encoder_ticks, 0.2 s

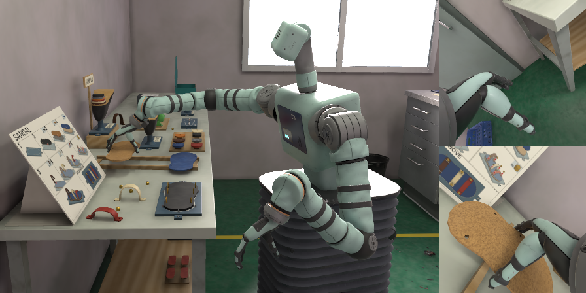R joints 65 73 -49 85 77 -70 67, 651 -401 73, 5 2 -100, 96 -26 4, 81, tips 12 -18 100, 18 93 102, 3 94 103. L joints 6 19 26 138 80 -134 48, 366 359 -12, -13 0 -99, -99 0 13, 81, tips 13 10 103, 18 -89 104, 3 -90 105. Torso joints 167. Base. Camera 722 1275 548, -26 -93 -27, -96 26 1
2786,2882,1494,3012,2921,1256,2814,81,12,-18,100,18,93,102,3,94,103,2116,2264,2349,3613,2955,524,2593,81,13,10,103,18,-89,104,3,-90,105,167,0,0,2048

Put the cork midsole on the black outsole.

2782,2890,1486,3135,2898,1190,2949,81,11,-15,101,18,91,103,4,91,104,2116,2264,2349,3613,2955,524,2593,81,13,10,103,18,-89,104,3,-90,105,167,0,0,2048
